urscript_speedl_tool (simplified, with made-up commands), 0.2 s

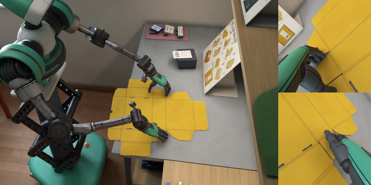R 23 1187 901, -26 97 2, 91 24 33, 29, tips 55 104 75, 27 141 100, 2 155 99, -18 145 97, -39 121 88. L 99 1181 1221, -10 99 8, -98 -12 15, 82, tips 15 0 125, 22 -98 125, 4 -96 125, -12 -95 122, -28 -96 107. Base. Camera 2000, -1 70 72, 100 1 0

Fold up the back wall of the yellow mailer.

right: speedl(in_tool([0.025, -0.088, 0.026, 0.00, 0.02, 0.06]), a=5)
right: rq_move(181)
right: set_thumb([0.000, 0.000, 0.000])
right: set_index([0.000, 0.000, 0.000])
right: set_middle([0.011, -0.004, 0.008])
right: set_ring([0.000, 0.000, 0.000])
right: set_little([0.000, 0.000, 0.000])
left: speedl(in_tool([0.025, 0.043, 0.004, -0.01, -0.03, 0.06]), a=5)
left: rq_move(45)
left: set_thumb([0.000, 0.000, 0.000])
left: set_index([-0.002, 0.007, 0.001])
left: set_middle([0.000, 0.000, 0.000])
left: set_ring([0.000, 0.000, 0.000])
left: set_little([0.000, 0.000, 0.000])
set_base([0.000, 0.000, 0.00])
